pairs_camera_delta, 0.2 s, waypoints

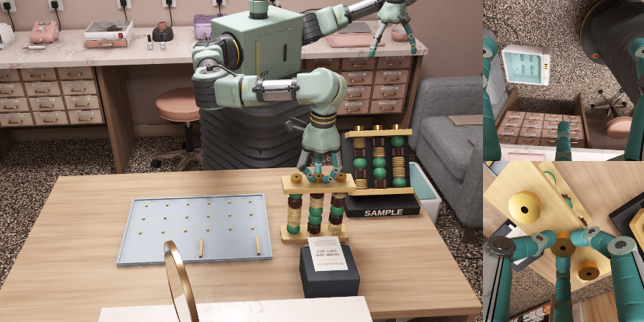R 193 37 1147, 2 84 54, 92 -23 32, 20, tips 0 -18 144, 15 8 144, -17 9 145. L 485 -376 1517, 2 84 54, -78 35 -52, 142, tips 0 82 147, 71 -41 147, -71 -41 147. Base. Camera 859, -2 -84 -54

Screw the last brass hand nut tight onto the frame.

R: position x=+0 y=+7 z=+4 rotation rx=+0.0 ry=+0.6 rz=+0.5 grip=-15 thumb thumb_x=+0 thumb_y=+24 thumb_z=-14 index index_x=-34 index_y=-10 index_z=-23 middle middle_x=+32 middle_y=-23 middle_z=-26 | L: position x=+0 y=+0 z=+0 | base forward=+0 left=+0 turn_left=+0.0
